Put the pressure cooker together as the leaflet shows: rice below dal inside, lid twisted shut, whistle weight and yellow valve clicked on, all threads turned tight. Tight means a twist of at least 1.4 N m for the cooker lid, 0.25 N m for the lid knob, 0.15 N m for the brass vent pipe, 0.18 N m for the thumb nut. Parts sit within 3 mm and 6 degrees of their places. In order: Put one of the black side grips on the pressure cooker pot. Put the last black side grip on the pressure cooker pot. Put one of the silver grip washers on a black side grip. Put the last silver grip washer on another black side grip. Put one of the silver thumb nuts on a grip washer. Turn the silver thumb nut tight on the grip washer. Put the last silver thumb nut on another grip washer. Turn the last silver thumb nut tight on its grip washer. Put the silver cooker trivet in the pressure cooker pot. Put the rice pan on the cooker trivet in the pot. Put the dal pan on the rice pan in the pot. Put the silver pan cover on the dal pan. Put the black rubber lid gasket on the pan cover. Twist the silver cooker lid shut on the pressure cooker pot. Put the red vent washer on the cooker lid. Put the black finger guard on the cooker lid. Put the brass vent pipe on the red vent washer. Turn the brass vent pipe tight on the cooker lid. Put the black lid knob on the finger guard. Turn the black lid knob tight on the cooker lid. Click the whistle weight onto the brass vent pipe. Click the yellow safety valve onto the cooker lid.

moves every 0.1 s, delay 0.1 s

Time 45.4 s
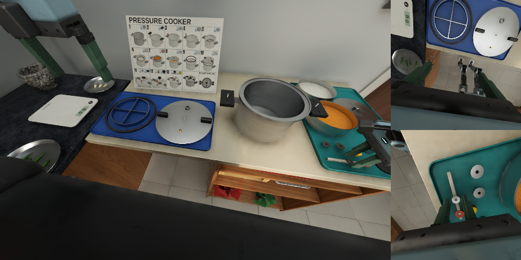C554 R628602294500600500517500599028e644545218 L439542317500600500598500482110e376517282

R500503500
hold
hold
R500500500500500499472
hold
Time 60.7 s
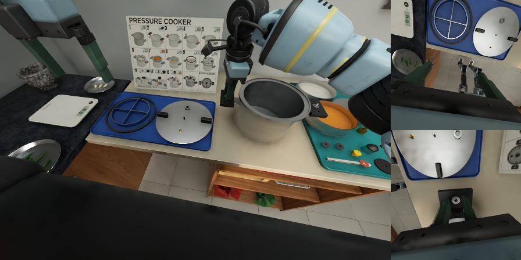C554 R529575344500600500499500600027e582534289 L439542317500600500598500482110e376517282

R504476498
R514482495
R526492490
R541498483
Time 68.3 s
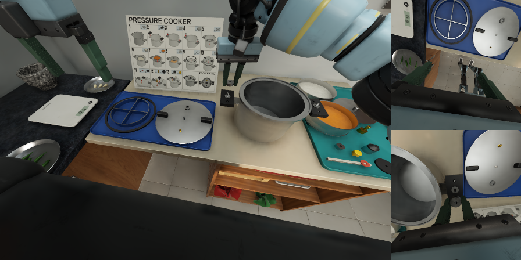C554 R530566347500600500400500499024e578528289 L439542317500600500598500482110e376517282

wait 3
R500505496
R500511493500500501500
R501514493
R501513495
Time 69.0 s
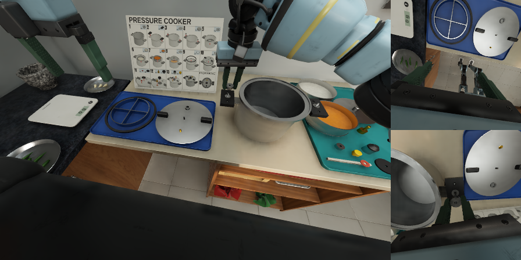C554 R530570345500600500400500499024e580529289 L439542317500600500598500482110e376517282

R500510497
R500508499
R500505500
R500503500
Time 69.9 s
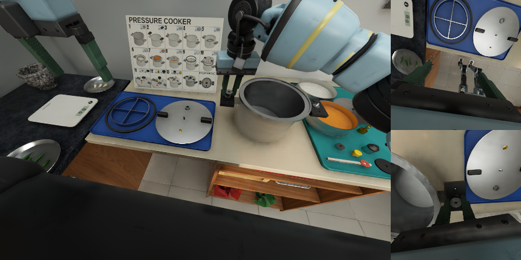C554 R530574344500600500400500499024e582532289 L439542317500600500598500482110e376517282

R500504500500523500500
R500502500500546500500
R500502500500557500500
R500502500500559501500
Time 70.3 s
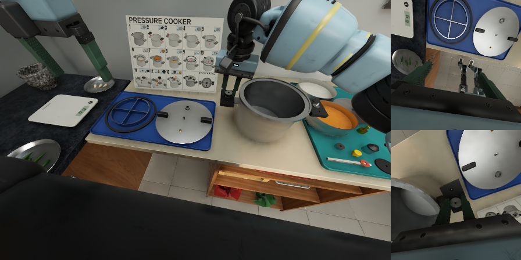C554 R530575344500600500409500542024e582533289 L439542317500600500598500482110e376517282

R500502500500559501500
R500502500500559501500e501495499
R500502500500559501500
R500502499500559501500
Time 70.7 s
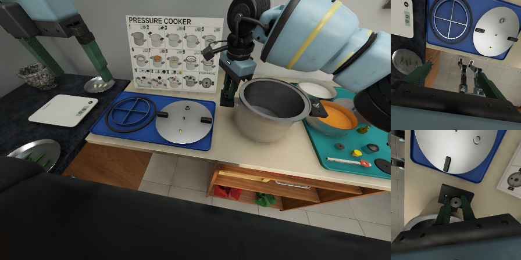C554 R530575344500600500473500596024e582532289 L439542317500600500598500482110e376517282

R500502499500559501500
R500502499500559501500
R500502499500559501500
R500502499500559501500
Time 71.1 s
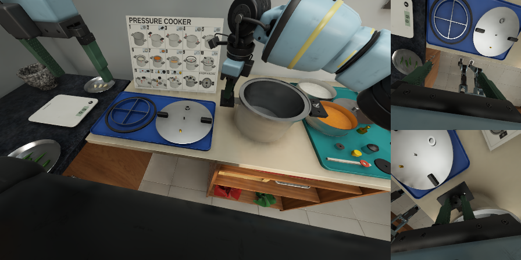C554 R530575344500600500556500583024e583531289 L439542317500600500598500482110e376517282

R500502499499559501500
R500502499499559501500
R500502499499558501500
R500502499499559501500
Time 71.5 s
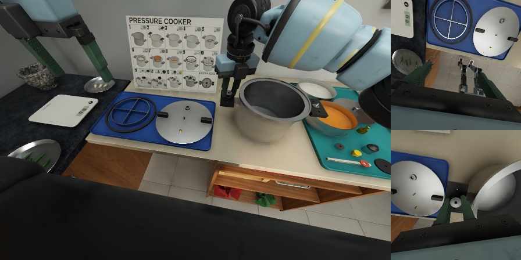C554 R530575344500600500599500511024e583530289 L439542317500600500598500482110e376517282

R500502499500559501500
R500502499500559501500
R500502499500558501500e501495499
R500502499500558501500
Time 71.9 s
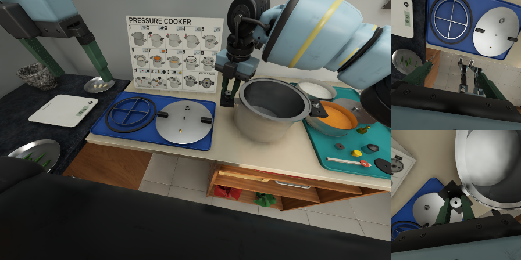C554 R530575344500600500573500431024e582529289 L439542317500600500598500482110e376517282

R500502499500559501500
R500502499500559501500
R500502499500558501500
R500502499500555501500
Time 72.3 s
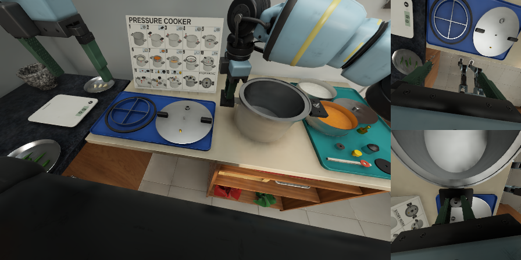C554 R530575344500600500495500400024e582527288 L439542317500600500598500482110e376517282

R500502499500535500500
R500502499499513500500
hold
hold
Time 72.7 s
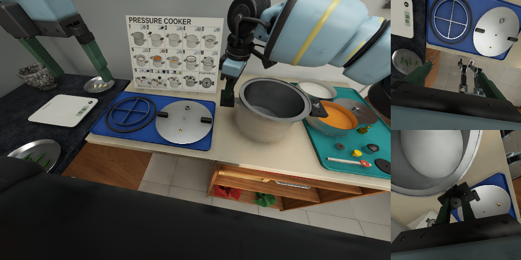C554 R530575344500600500455500411024e582526288 L439542317500600500598500482110e376517282

R500502499499499500510
R500502499499499500509
hold
R500500500500500500500
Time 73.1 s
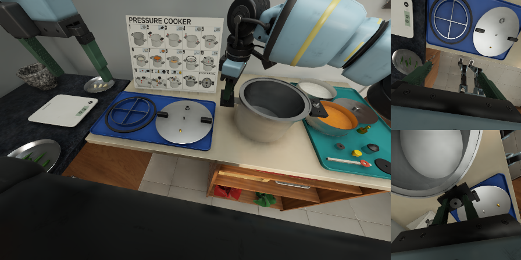C554 R530576344500600500455500411033e582527288 L439542317500600500598500482110e376517282

R500500500500496500500
R500500500500476500500
R500500500500455500500
R500500500500445500500
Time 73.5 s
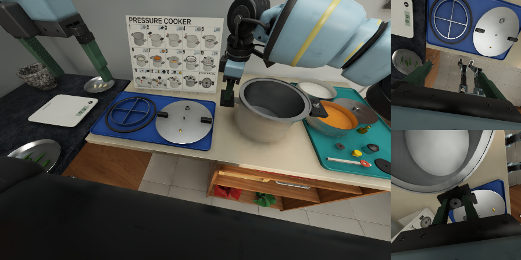C554 R530576344500600500477500403033e582527288 L439542317500600500598500482110e376517282

R500500500500443499500
R500499500501442499500
R499499500501442500500
R500500500500442500500
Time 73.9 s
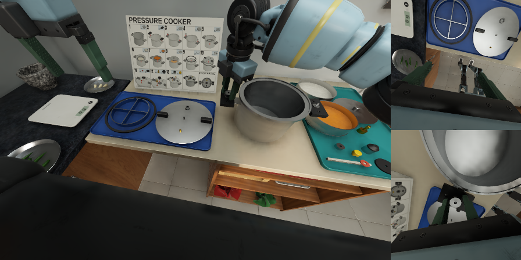C554 R530575344500600500557500418033e582528288 L439542317500600500598500482110e376517282

R500500500500442499500
R500500500500442499500
R500500500500442499500
R500500501500442499500
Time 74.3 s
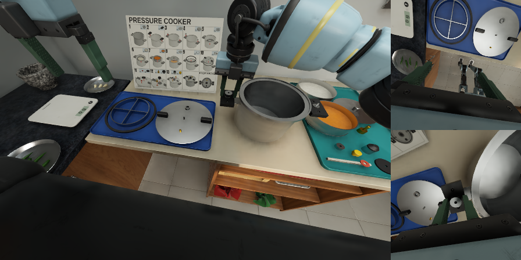C554 R530575344500600500599500489033e582530289 L439542317500600500598500482110e376517282

R500499501500442500500
R500499500500443500500
R500500500500442500500
R500500500500443499500
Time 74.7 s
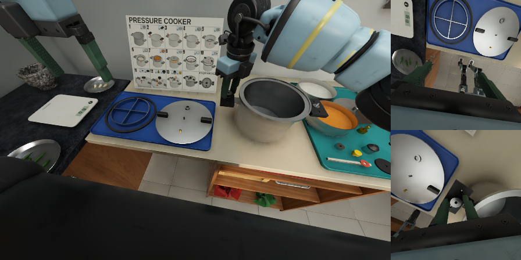C554 R530575344500600500573500568033e582531289 L439542317500600500598500482110e376517282

R500500500501443499500
R500500500501443500500
R500500500500442500500
R500499500500442499500
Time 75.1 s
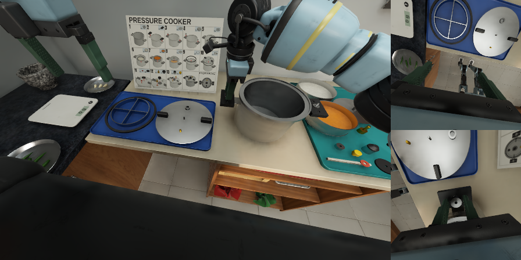C554 R530575344500600500498500600033e583532289 L439542317500600500598500482110e376517282

R500499500500442499500
R500500500500443499500
R500500500500443499500
R500500500500442499500
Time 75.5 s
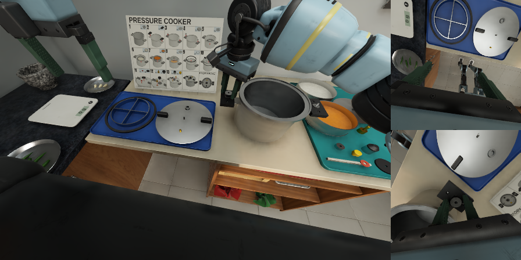C554 R530575344500600500424500564033e582533289 L439542317500600500598500482110e376517282

R500500500500446499467
R500500500500466500500
hold
R500500500500498500500
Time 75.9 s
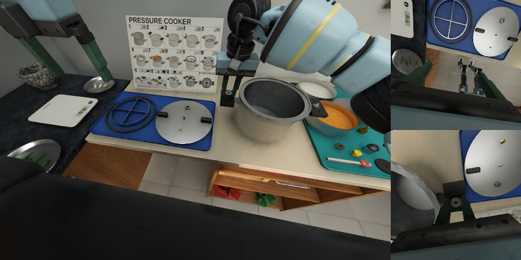C554 R530575344500600500400500508024e582533289 L439542317500600500598500482110e376517282

hold
hold
R500500500500524500500
R500500500500547501500e500495500
R500500500500557501500
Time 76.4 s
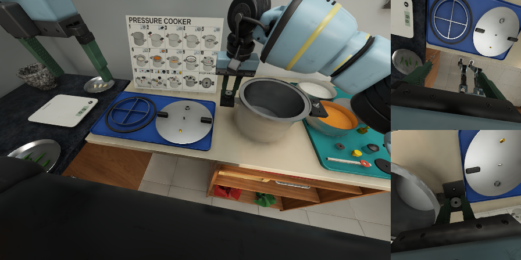C554 R530575344500600500402500520024e582533289 L439542317500600500598500482110e376517282

R500500500500557501500
R500500500500558501500
R500500500500558501500
R500500500500558501500
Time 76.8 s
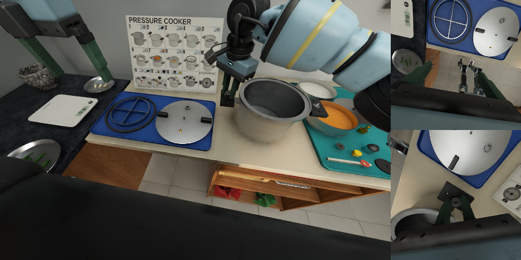C554 R530575344501600500450501586024e582531289 L439542317500600500598500482110e376517282

R500500500501558501500
R500500500501558501500
R500500500501557501500
R500500500500558501500
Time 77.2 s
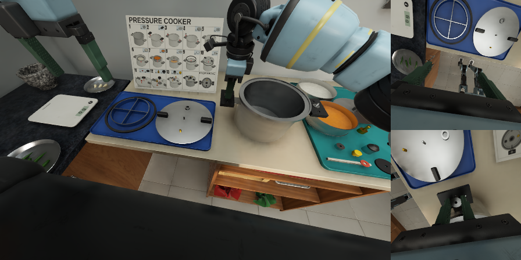C554 R530575344500600499532500595024e582531289 L439542317500600500598500482110e376517282

R500500500500558501500e501495499
R500500499500558500500
R500500499500558500500
R500500500500558501500
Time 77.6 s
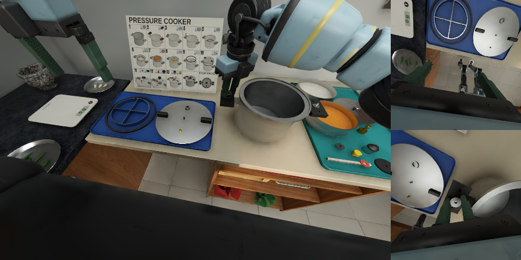C554 R530575344500600500592500539023e582530289 L439542317500600500598500482110e376517282

R500500500500558501500
R500500500500557501500
R500500500499557501500
R500500500500558501500
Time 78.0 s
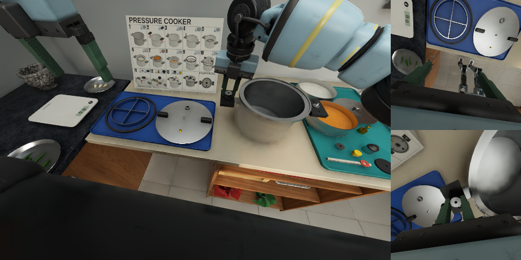C554 R530575344500600500590500456023e582529289 L439542317500600500598500482110e376517282

R500500500500558501500
R500501500500558501500
R500501500500557501500e500494499
R500501500500557501500
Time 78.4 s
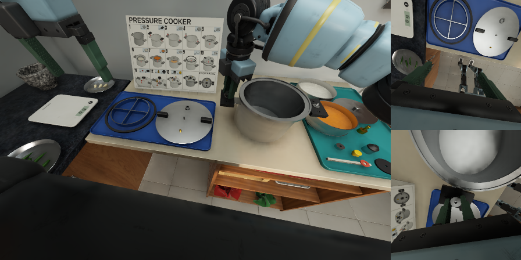C554 R530575344500600500526500403023e582528288 L439542317500600500598500482110e376517282

R500501499500554501500
R500501499500535501500
hold
R500501499500502500500
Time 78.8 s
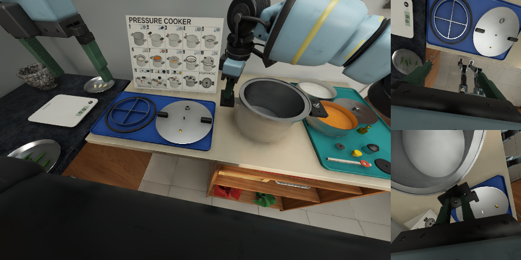C554 R530575344500600500457500410023e582526288 L439542317500600500598500482110e376517282

hold
hold
R500501499500499500510
hold
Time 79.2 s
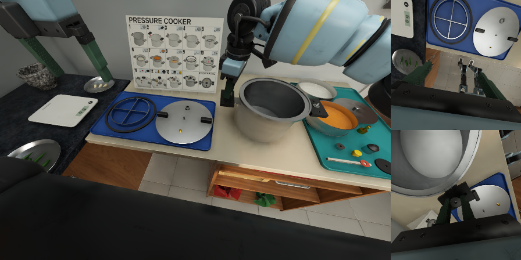C554 R530575344500600500454500411023e582526288 L439542317500600500598500482110e376517282

hold
hold
R500499501500496500500
R500499501500476500500
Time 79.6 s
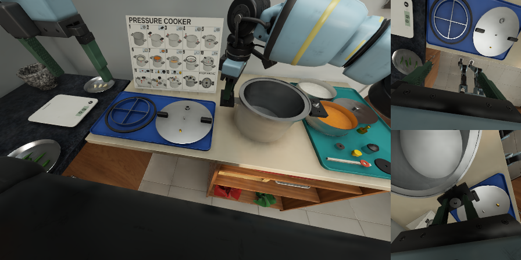C554 R530575344500600500455500411033e582526288 L439542317500600500598500482110e376517282

R500500500500455500500
R500500500501444499500
R500500500501442499500
R500500500500442499500
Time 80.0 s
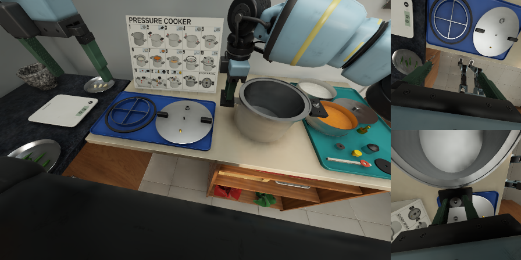C554 R530575344500600500508500400033e582527288 L439542317500600500598500482110e376517282

R500500500500443500500
R500500500500442500500
R500500500500442499500
R500500500500442499500
